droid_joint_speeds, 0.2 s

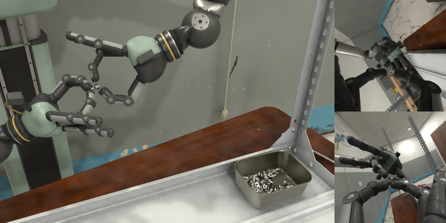R joints 45 37 -109 106 49 28 160, 410 81 985, 27 86 43, 94 -14 -32, 3, tips 0 -12 129, 23 96 135, 0 8 130, -23 96 135. L joints 75 62 -88 113 -42 42 14, 412 87 990, -28 -86 -43, 59 20 -79, 14, tips 0 17 129, 23 -102 129, 0 -15 131, -23 -103 129. Torso joints 726. Camera 990 -105 1313, -72 44 -54, 53 85 0

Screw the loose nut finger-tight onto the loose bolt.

[0.00, 0.00, 0.00, -0.01, 0.00, 0.00, 0.00, 1.00, 0.000, 0.000, 0.000, 0.000, 0.000, 0.000, 0.000, 0.000, 0.000, 0.000, 0.000, 0.000, -0.23, -0.02, 0.28, -0.04, -0.16, 0.01, 2.02, 0.89, 0.000, 0.000, 0.000, 0.000, 0.000, 0.000, 0.000, 0.000, 0.000, 0.000, 0.000, 0.000, 0.002]
